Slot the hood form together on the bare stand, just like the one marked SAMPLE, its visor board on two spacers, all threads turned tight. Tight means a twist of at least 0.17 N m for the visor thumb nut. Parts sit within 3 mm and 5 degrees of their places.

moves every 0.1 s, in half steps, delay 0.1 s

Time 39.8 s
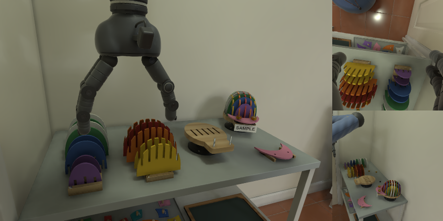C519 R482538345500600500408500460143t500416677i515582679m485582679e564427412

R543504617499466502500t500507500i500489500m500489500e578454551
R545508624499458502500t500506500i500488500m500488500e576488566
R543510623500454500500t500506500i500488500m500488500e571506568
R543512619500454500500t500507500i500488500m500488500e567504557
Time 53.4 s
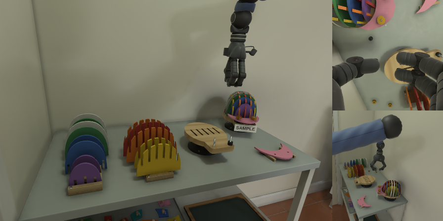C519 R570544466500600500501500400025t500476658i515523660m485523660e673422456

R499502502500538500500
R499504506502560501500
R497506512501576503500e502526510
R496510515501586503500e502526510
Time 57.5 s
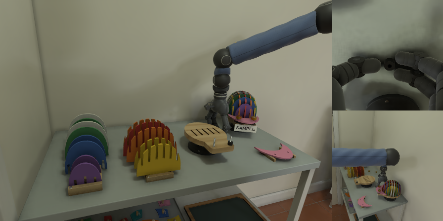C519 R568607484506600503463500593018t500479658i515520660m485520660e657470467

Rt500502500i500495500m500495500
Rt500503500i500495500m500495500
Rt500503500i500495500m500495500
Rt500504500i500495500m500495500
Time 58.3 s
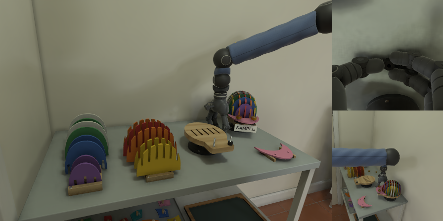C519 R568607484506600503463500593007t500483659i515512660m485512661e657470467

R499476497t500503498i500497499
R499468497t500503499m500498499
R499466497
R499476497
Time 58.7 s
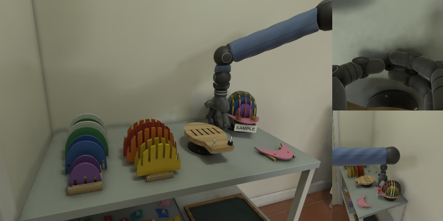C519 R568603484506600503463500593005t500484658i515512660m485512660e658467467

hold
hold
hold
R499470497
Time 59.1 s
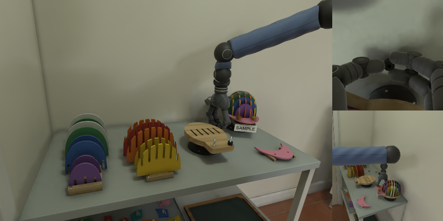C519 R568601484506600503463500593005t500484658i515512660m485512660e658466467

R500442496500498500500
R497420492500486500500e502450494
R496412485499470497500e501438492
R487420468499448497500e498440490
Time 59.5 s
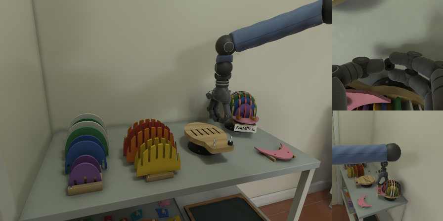C519 R568591483506600503459500591005t500484658i515512660m485512660e660459466

R484440452498434499500e493450491
R480456441498426499500e491458492
R479466437500424500500e491464492
R479476432500424500500e488470493
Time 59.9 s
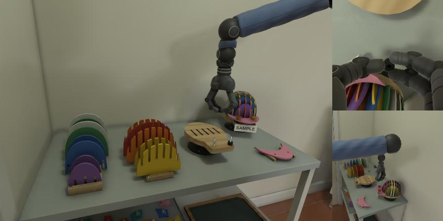C519 R565577475505600505423500564005t500484658i515512660m485512660e659446464

R477480431498426499500e483474493
R475484431498426499500e479480493
R475488431498426499500e481482494
R474492428500426500500e481482494
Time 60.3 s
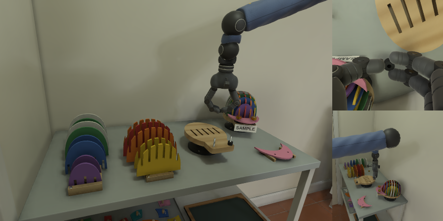C519 R560573460501600507401501513005t500484658i515512660m485512660e656439462

R475494426500426500500e476486494
R477496427498426499500e476488494
R476498429498426499500e476486494
R476502429498426499500e472492494
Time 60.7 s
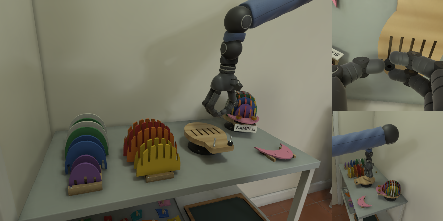C519 R555572445498600507409501458005t500484658i515512660m485512660e650435460

R476502429498426499500e469496495
R476504429497426501500e470494494
R477506431499426502500e468494493
R478508434500424500500e464498493
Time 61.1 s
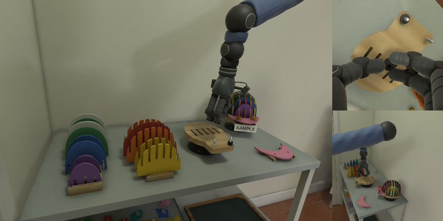C519 R550573430495600504446500416005t500484658i515512660m485512660e643432458

R478508436498426499500e462498492
R479510439498426499500e462502492
R482512446499428502500e466502492
R486516461499440502500
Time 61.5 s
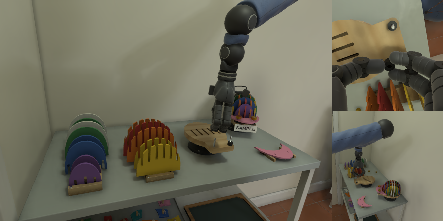C519 R546575417494600500499500400005t500484658i515512660m485512660e633431456

R493518480500458500500
R498512490498478499500
hold
hold
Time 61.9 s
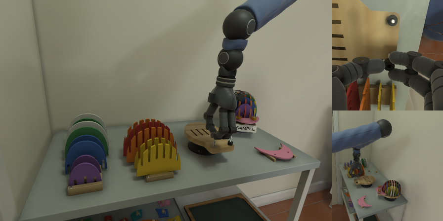C519 R544579411494600498532500405005t500484658i515512660m485512660e628432455

R497498497501502503500
R498500495
R500504496
R499510497
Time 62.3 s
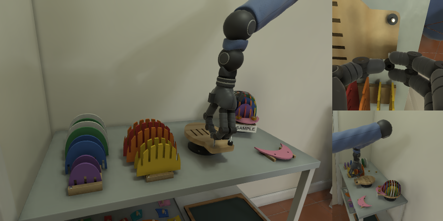C519 R544579411493600498531500405005t500484658i515512660m485512660e629432455

R499520497
R499526497
R499528497
R499526497e490520502
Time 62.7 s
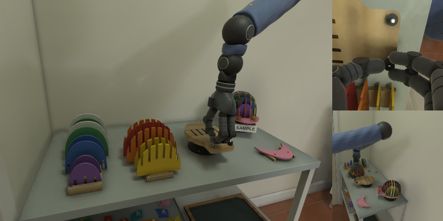C519 R544583411493600497531500405005t500484658i515512660m485512660e628436456

R499518497
R499510497t500502499m500498500
Rt500501500i500499500m500499500
Rt500499500i500501500m500501500
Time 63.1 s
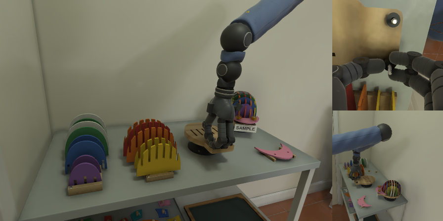C519 R544588411493600498531500405005t500484658i515512660m485512660e626438457

Rt500498500i500502500m500502500
Rt500496500i500504500m500504500
Rt500495500i500505500m500505500
Rt500495500i500508500m500507500
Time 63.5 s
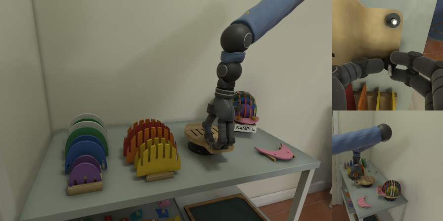C519 R544588411493600498531500405009t500482659i515514660m485514660e626439457

Ri500506500
hold
hold
hold
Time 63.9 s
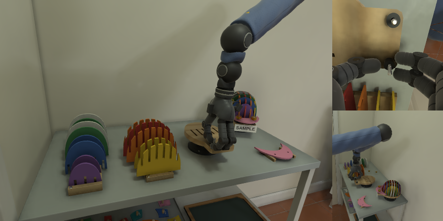C519 R544588411493600498531500405021t500477658i515521660m485521660e626439457

hold
R499488497
R499476497
R499466497
R499464497
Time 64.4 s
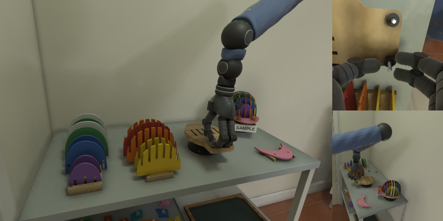C519 R544585411493600498531500405021t500477659i515521660m485521660e627437456

R499476497
hold
hold
hold
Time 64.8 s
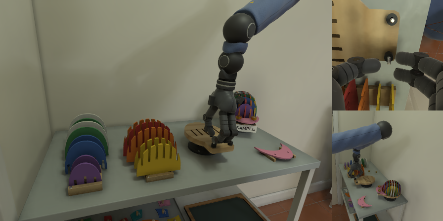C519 R544581411493600498531500405021t500477659i515521660m485521660e629434456

hold
Rt500492508i500508507m500508507
Rt500473519i500529518m500529518
Rt500452520i500547519m500547519
Rt500443510i500554511m500554511
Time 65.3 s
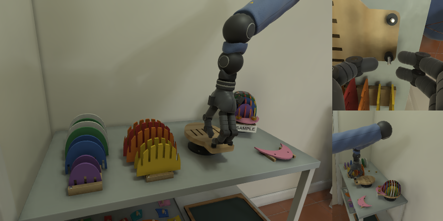C519 R544581411493600498531500405040t500468668i515531669m485531669e628434456

Rt500460501m500537502
Rt500478496m500519498
Rt500491497i500511497m500511497
hold
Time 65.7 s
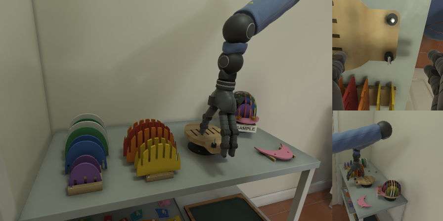C519 R544581411493600498531500405148t500412678i515583680m485583680e628434456

Rt500497499
R503494499t500505500i500496500m500496500
R516482503501500498500t500513500i500488500m500488500
R535472504i500488500e535476500
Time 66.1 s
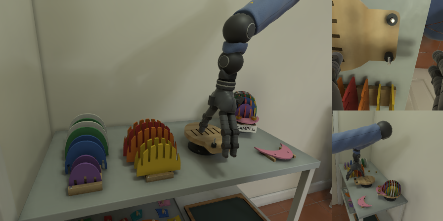C519 R544581411493600498531500405152t500409677i515588678m485589678e629434456

R565476511501500498500t500510499i500489499m500490499e563474505
R592484518501500498500t500507500i500489500m500490500e587482511
R611494522502500496500t500507500i500488500m500489500e602494516
R618500525t500506500i500488500m500488500e608498512
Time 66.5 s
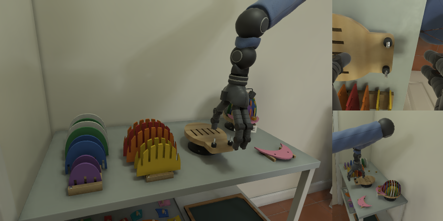C519 R557577414494600498531500405127t500424676i515573678m485574678e641429457

R618508525500500496500t500507500i500488500m500489500e610502508
R618512525500500496500t500507500i500488500m500489500e611506504
R615518521500500496500t500508500i500488500m500488500e610514502
R614520523502500496500t500509500i500488500m500488500e612518498
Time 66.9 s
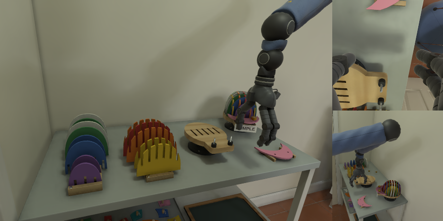C519 R583578420496600499531500405104t500432677i515558678m485560678e665428459

R613526525502500494500t500509500i500489500m500488500e608522497
R611530522t500509500i500495500m500495500e613536494
R596538520t500509500i500496500m500495500e623576497
R574540515502500496500t500509500m500497500e617610501
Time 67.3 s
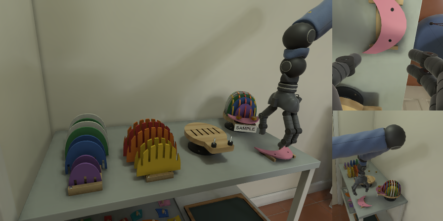C519 R608584426498600499531500405081t500443677i515545678m485547678e690433458

R545542506t500500499i500499500m500499500e577606503
R519534502502500496500t500503500i500496500m500496500e535580504
R501518498t500504500i500499500m500499500e515544504
R497504497
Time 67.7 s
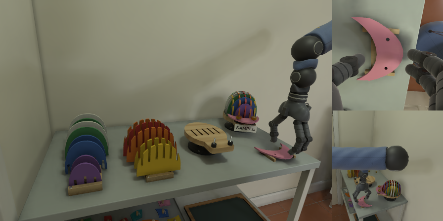C519 R619593428499600499532500405074t500448676i515544678m485545678e707453459

Rt500505500i500501500
R501498498t500502500i500499500m500498500
Rt500502500i500501500m500500499
hold
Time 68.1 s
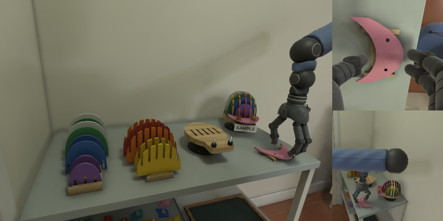C519 R619594428500600500531500405067t500454677i515543678m485543678e708455459

R498498499m500501500
hold
hold
R499498497
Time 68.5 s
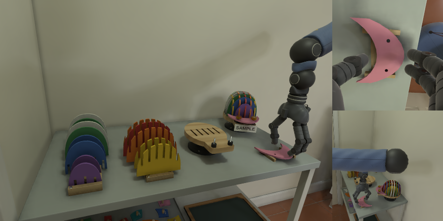C519 R619594428500600500531500405066t500455677i515543678m485544678e708455459

R498506495e509518499
R498516490e510536502
R499524491e514552502
R500526496e513544501
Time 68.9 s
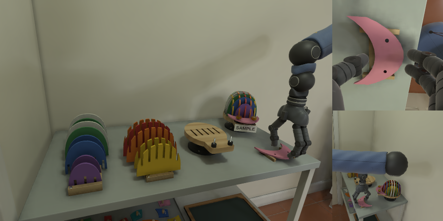C519 R619596427500600500531500405066t500455677i515543678m485544678e708458459

R500522496
R497512497
R497504497
hold
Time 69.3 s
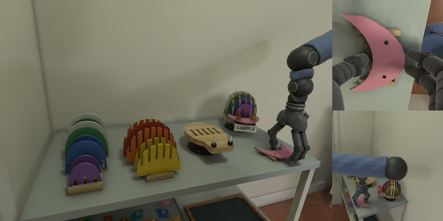C519 R619601427500600500531500405066t500455677i515543678m485544678e708464460

hold
Rt500505500i500495500m500495500
hold
Rt500505500i500495500m500495500
Rt500505500i500495500m500495500
